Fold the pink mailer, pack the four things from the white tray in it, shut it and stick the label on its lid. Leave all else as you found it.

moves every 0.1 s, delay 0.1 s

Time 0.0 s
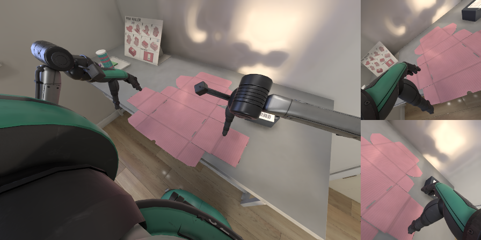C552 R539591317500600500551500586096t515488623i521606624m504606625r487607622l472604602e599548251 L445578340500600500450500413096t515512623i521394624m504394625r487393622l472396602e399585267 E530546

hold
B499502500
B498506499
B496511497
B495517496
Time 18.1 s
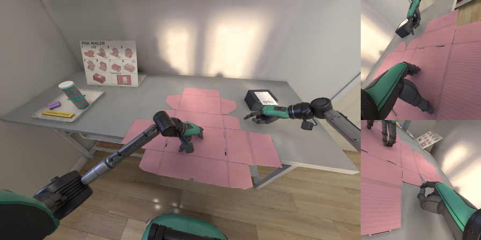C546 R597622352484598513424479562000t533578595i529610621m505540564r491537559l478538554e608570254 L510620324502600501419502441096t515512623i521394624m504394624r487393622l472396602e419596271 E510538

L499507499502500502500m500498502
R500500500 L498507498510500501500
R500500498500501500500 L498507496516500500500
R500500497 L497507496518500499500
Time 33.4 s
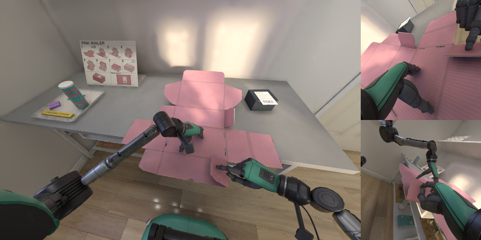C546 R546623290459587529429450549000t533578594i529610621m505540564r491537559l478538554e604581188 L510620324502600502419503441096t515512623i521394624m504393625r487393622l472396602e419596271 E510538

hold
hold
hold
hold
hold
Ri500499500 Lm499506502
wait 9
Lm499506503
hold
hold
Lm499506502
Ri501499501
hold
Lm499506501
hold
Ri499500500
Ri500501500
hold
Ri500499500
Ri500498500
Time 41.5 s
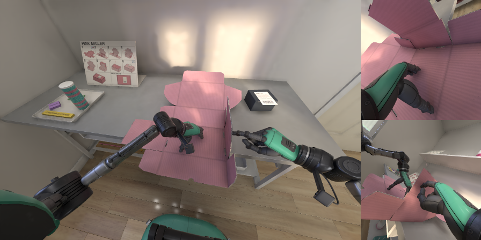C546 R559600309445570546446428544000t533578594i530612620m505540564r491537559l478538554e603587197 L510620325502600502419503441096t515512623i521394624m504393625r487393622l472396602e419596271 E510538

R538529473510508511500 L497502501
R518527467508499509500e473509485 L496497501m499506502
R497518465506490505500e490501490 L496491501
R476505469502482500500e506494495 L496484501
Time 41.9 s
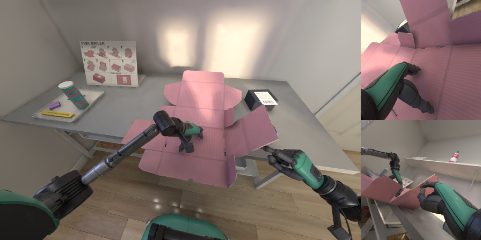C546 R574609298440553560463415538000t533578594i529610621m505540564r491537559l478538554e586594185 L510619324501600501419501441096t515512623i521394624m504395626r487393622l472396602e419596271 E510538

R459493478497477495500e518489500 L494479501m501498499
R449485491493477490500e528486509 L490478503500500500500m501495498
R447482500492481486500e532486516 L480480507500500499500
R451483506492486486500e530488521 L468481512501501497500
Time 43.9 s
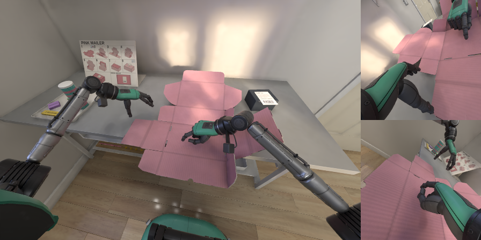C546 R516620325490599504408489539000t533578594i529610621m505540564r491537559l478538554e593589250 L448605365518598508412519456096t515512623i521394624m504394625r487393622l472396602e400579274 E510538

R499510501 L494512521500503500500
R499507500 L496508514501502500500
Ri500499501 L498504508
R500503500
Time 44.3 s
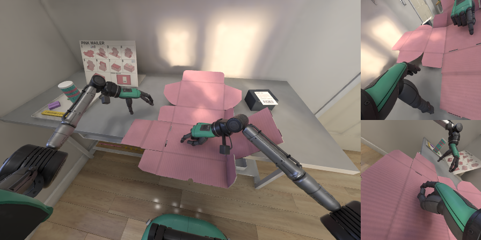C546 R516625326490599504408489538000t533578594i529610621m505540564r491537559l478538554e592590250 L446610375518598507410520460096t515512623i521394624m504394625r487393622l472396602e406578283 E510538

hold
L499500500500501500500
hold
L500500500500500500500
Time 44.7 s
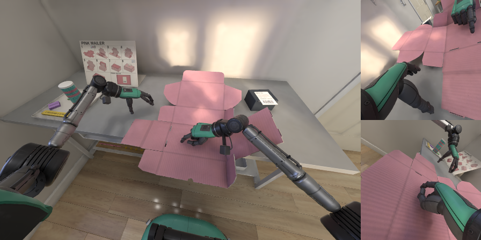C546 R516625326489599505408488538000t533578594i529610621m505540564r491537559l478538554e592591250 L446610376518598508410520461096t515512623i521394624m504394625r487393622l472396602e407578284 E510538

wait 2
R500503500499500498500
hold
Lt513497501i501494498m500497500
Lt543466499i502485493m500489498r499494498l499499499
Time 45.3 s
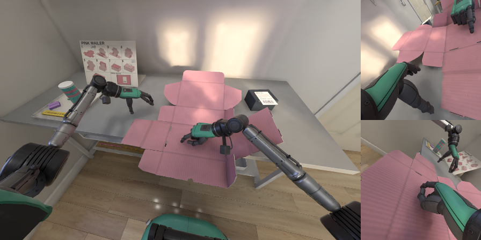C546 R516625326489599504408488538000t533578594i529610621m505540564r491537559l478538554e592591251 L446610376518598508410520461096t515512623i521394624m504394625r487393622l472396602e407578284 E510538

Lt559435483i504470481m500477494r498484493l497496498
Lt543412463i504470478m500465485r496469483l493489492
Ri500498501 Lt499413453i504477479m501467482r497475485l490481483
Li502490489m501482488r497481484l492487488
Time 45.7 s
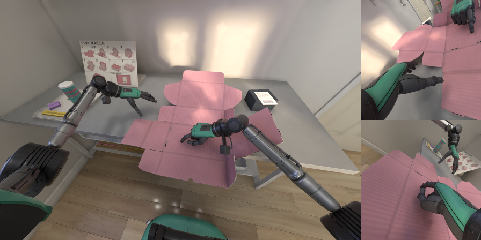C546 R516625326489599504408488538000t533578594i529610621m505540564r491537559l478538554e592590251 L446610376518598508410520461060t581437598i525363605m504362615r485369610l467389598e407578284 E510538

Lt480475486m500494494r498491491
Lt490495500i501501501m500506504r499496495
Lt494506509i502507507m500546520r500516512l499505504
Ri499498501 Lt490514515i503516513m501595501r504571520l505540516
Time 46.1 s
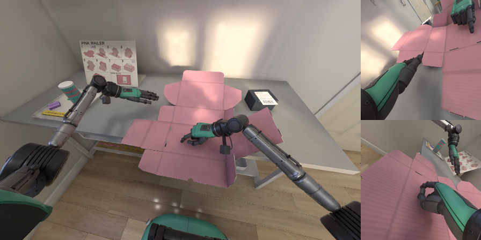C546 R516625326489599504408488538000t533578594i529610621m505540564r491537559l478538554e592590250 L446610376518598508410520461027t559398576i526360601m504352608r482356599l461381590e407578284 E510538

Lt483519515i502520514m501596460r507602485l514575497
Lt479515509i501518511m500559439r507582449l516573462
Li500510505m500516456r503535442l505540450
Lt493505501l505508469
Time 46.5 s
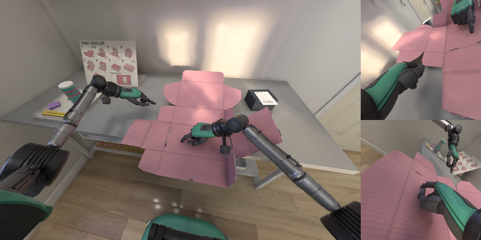C546 R516625326489599504408488538000t533578594i529610621m505540564r491537559l478538554e592590251 L446610376518598508410520461000t540416593i529384620m505459581r489459591l473455589e407578284 E510538

Lt499503501i500500499m500500495r500499490l504499491
L501502501t500503501i500500499r500500497l501499496
L506517503500500499500i501498499l501500498
Ri500497500 L514534506501500498500i501497498l500500498
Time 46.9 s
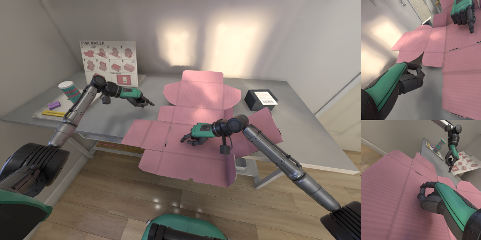C546 R516625326489599504408488538000t533578594i528610621m505540564r491537559l478538554e592590251 L446611376518598508410520461000t533421594i528393624m505460564r490463559l478463556e408578284 E510538

L521537504502500495500l500499499
L523527501503499493500l500499499
R500502499i500496501 L521514496504499492500
Ri500498501 L518504492504500492500
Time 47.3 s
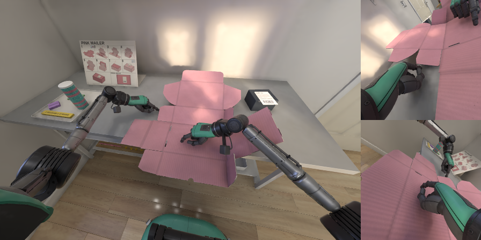C546 R516625326489599504408488538000t533578594i529610620m505540564r491537559l478538554e591590250 L453623377524597510412526461000t533422595i528393624m505460564r490463559l478462555e412583283 E510538

L514495487503500493500i500497498
L510488484502500495500i501496497
Ri500498502 L508483481502499497500i501495497
Ri500497502 L508482478501498498500i502494496
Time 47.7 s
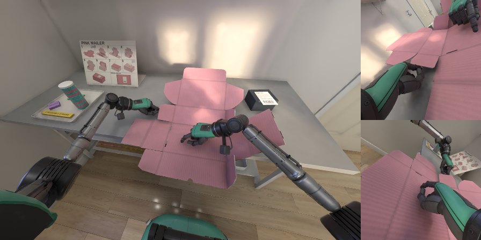C546 R516625326489599504408488538000t533578594i529610621m505540564r491537559l478538554e592590250 L460622372533593514415536462000t533422595i527395624m505460564r490463559l478462555e412588277 E510538

L512484477501498499500i502494496
L516487479501498499500i502494495
L522491481501498498500i502493494
Ri499498501 L526495485501497498500i502493494
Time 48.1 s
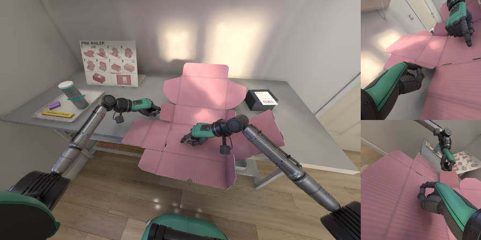C546 R516625326489599504408488538000t533578594i529609622m505540564r491537559l478538554e592590251 L465615364535592517417539460000t533422595i529391623m505460564r490463559l478462555e407590269 E510538

L528500489500497498500i502493494
L529505494500497498500i501496496
L529511498501498498500i501496497
Ri499498500 L528514501501498498500i501497499
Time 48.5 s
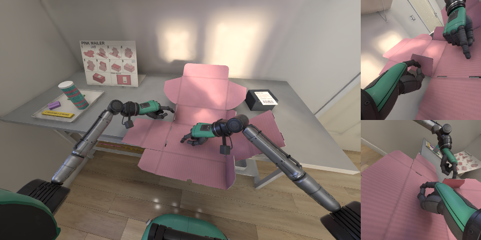C546 R516625326489599504408488538000t533578594i529609622m505540564r491537559l478538554e592590251 L476615359537591520420542456000t533422595i529387617m505460564r490463559l478462555e408593265 E510538

L518511501i501498500
L505503501i501500501
Ri499498501 L480493503500502501500i501501502
L458486505499504502500i500502502
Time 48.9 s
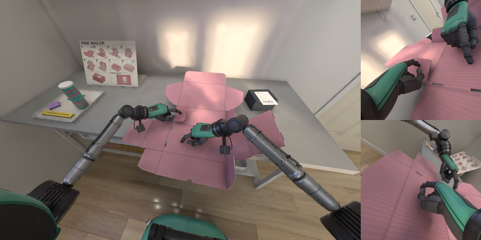C546 R516625326489599504408488538000t533578594i529610621m505540564r491537559l478538554e591590250 L483618359538590521422543455000t533422595i530384616m505460564r490463559l478462555e412596265 E510538

L448485500i500502502
L450487491501502500500i499503502
L456487476502500497500i499503503
L462485462503498494500i499504503
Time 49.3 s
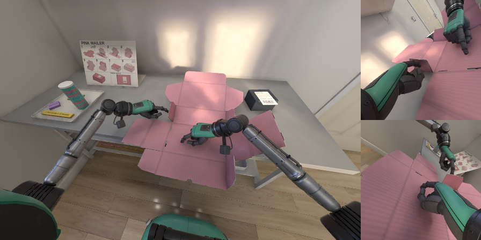C546 R516625326489599504408488538000t533578594i529610621m505540564r491537559l478538554e592590250 L465613358537591520420542458000t533422595i530386619m505460564r490463559l478462555e403591262 E510538

L466483451504497493500i499503502
L468483446504497492500
L471489446505496490500
L473498449506496489500
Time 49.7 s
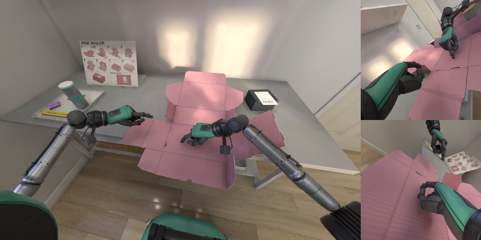C546 R516625326489599504408488538000t533578594i529610621m505540564r491537559l478538554e592591251 L450606340545585526426552458000t533422595i529390621m505460564r490463559l478462555e395591239 E510538

L476513453507496487500
L479526456508497485500
L483537460510497483500
L486544465511497483500
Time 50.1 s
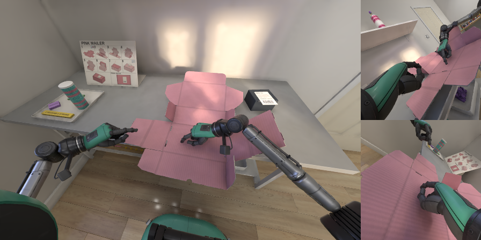C546 R516625326489599504408488538000t533578594i529610621m505540564r491537559l478538554e592591251 L440609320557573538439569461000t533422595i529390621m505460564r490463559l478462555e407595214 E510538

L491550473511497483500e533512492
L496554481510498484500e517510506
Ri499499501 L504554490509499486500e511511518
L513550497508500488500e512514526
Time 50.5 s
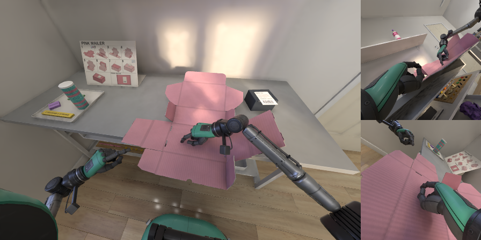C546 R516625326489599504408488538000t533578594i529610621m505540564r491537559l478538554e592591251 L436627309570550551459587471000t533422595i529390621m505460564r490463559l478462555e421600209 E510538

L524537499506500492500
L531524498503500495500
L533507497500501499500e508501495
Ri500499500 L530494497499502502500e494493485
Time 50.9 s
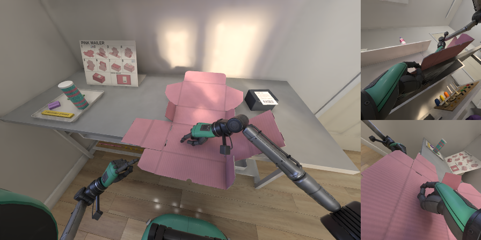C546 R516625326489599504408488538000t533578594i528611621m505540564r491537559l478538554e592590250 L445642308576535555471594479000t533422595i529390621m505460564r490463559l478462555e427605217 E510538

L522482498497504505500e482488480
L515475498495505506500e481487481
Ri500497501 L510470499494507508500e485488484
L509467499494508511500
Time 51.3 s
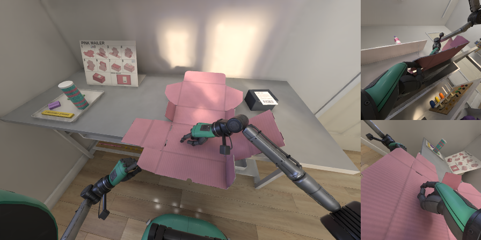C546 R516625326489599504408488538000t533578594i529611621m505540564r491537559l478538554e592590250 L455637307576541550465591477000t533422595i529391622m505460564r490463559l478462555e422601210 E510538

L512468498493509514500
Ri500497501 L517471498492510516500i501497499
L522476498491511518500i501496498
L526482498491512520500i501495498
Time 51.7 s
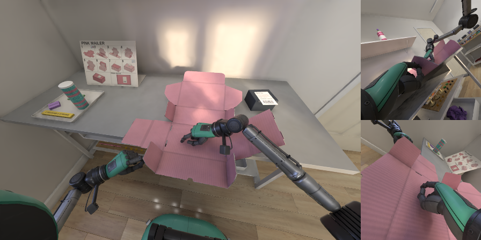C546 R516625326489599504408488538000t533578594i528610621m505540564r491537559l478538554e592590251 L460625306572560535446580474000t533422595i528394623m505460564r490463559l478462555e413595206 E510538

L526490498492511521500i501495498
L524497499493510519500i501496498
L518501500495508514500i501497499
L511502500497505510500e484493522
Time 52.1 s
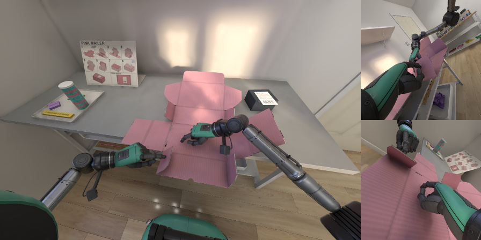C546 R516625326489599504408488538000t533578594i528610621m505540564r491537559l478538554e592590251 L470621304555582516422558477000t533422595i529389621m505460564r490463559l478462555e398588215 E510538

Ri501498501 L505502500e491495511
L502501500500501502500i500501500
hold
L500500500i500502501
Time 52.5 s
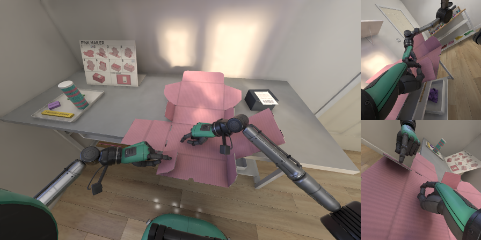C546 R516625326489599504408488538000t533578594i528610621m505540564r491537559l478538554e592590250 L473622303548587512416550479000t533422595i529388620m505460564r490463559l478462555e393586221 E510538

L498500500500499498500
L488499500503495490500
L475500501507489480500i500502501
L465506502510485475500
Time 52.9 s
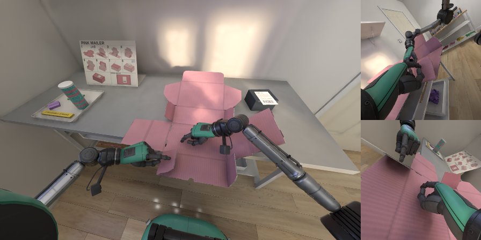C546 R516625326489599504408488538000t533578594i529610621m505540564r491537559l478538554e592590250 L470621304555582516422558477000t533422595i529389621m505460564r490463559l478462555e399589213 E510538

L461514503510484476500i500502501
Ri501498501 L457521504510483480500i500501500
L454527505509482483500
L457533507509482486500i500499499
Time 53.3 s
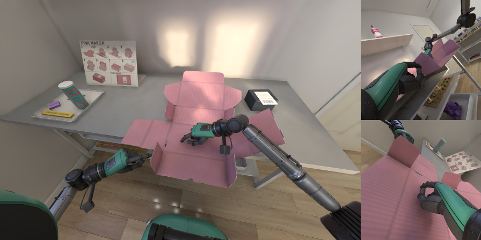C546 R516625326489599504408488538000t533578594i529610621m505540564r491537559l478538554e592590250 L456625306570560538447580472000t533422595i529391622m505460564r490463559l478462555e412594205 E510538

L464537509509482488500
L479536515508484490500i500499500
Ri501497501 L494531521507486492500e520517527
L507518527504490496500
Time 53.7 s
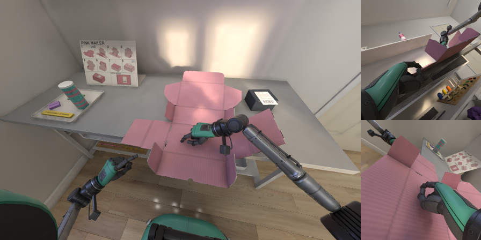C546 R516625326489599504408488538000t533578594i529610621m505540564r491537559l478538554e592590250 L441639310568541561470591473000t533422595i529390621m505460564r490463559l478462555e425602210 E510538

L513504528501492499500
L514487524499496501500
L510473518497500503500
Ri500497501 L502459512495506505500
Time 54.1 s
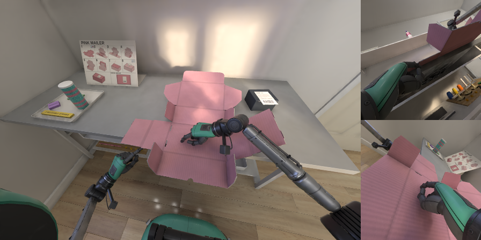C546 R516625326489599504408488538000t533578594i529610621m505540564r491537559l478538554e592590250 L445641321562536570476593473000t533422595i529390621m505460564r490463559l478462555e430606217 E510538

Ri500497501 L496450508494511506500e464487493
L497445508494515507500e453483502
L502444509494517508500i500498499e450481513
L514447509494518509500e453481520
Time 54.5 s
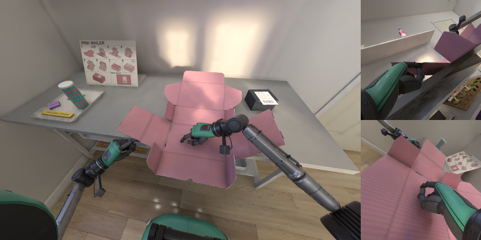C546 R516625326489599504408488538000t533578594i529610621m505540564r491537559l478538554e592590250 L446622325567547557464588470000t533422595i529392622m505460564r490463559l478462555e418601215 E510538

Ri499497501 L526451508494518509500i500497498
L538459504494517510500i500496498
L546468501494516511500
L552479498495515513500i501498499e473479540
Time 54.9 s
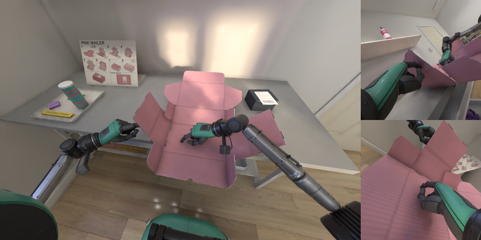C546 R516625326489599504408488538000t533578594i529610621m505540564r491537559l478538554e592590250 L456603327571561534445579474000t533422595i528391621m505460564r490463559l478462555e400593225 E510538

Ri500497502 L555488497495515515500
L552498496495513516500i501499500
L545504497496511515500i501498500
Ri500497501 L532506498498508511500
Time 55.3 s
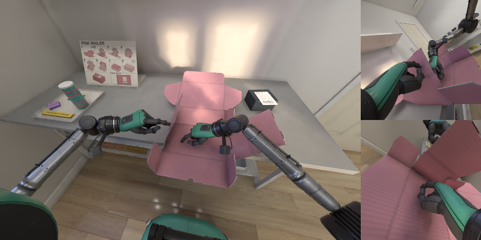C546 R516625326489599504408488538000t533578594i529610622m505540564r491537559l478538554e592590251 L477598325562577514425564482000t533422595i529390621m505460564r490463559l478462555e390585244 E510538

Ri500496501 L520505499499505507500
L509504500
Ri500498500 L503501500500501501500
Ri500498500 Li500501500
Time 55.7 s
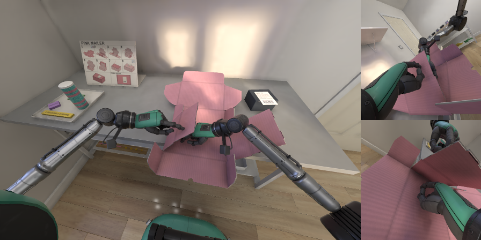C546 R516625326489599504408488538000t533578594i529609622m505540564r491537559l478538554e592590250 L487601324554584508417554488000t533422595i529388621m505460564r490463559l478462555e391583254 E510538

hold
L497500501500499499500i500502501
Ri501496501 L477497502502494492500
Ri501496502 L453494503504488484500
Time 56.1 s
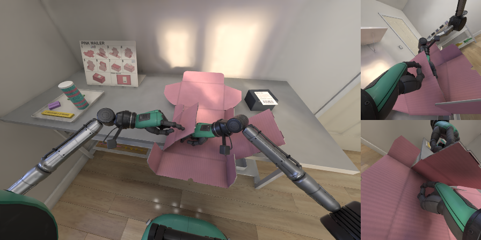C546 R516625326489599504408488538000t533578594i529610621m505540564r491537559l478538554e592591250 L486600324554584508417554488000t533422595i529389621m505460564r490463559l478462555e391583254 E510538

L439498503505485481500
Ri500496502 L436506503506484482500i500501500
L441518500506484484500
L447527495506484486500
